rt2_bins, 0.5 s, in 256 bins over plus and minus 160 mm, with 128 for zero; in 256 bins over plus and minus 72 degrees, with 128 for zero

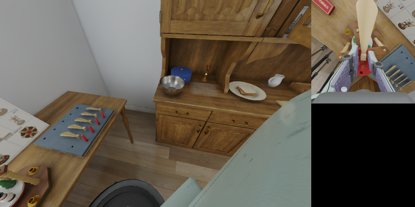R 600 447 290, 2 1 -100, 100 -7 2, 20. Base. Head -35 43. Camera 224 -47 597, 60 -42 -68, -57 -82 0

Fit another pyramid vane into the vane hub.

0 132 121 155 128 128 128 212 128 128 128 128 128
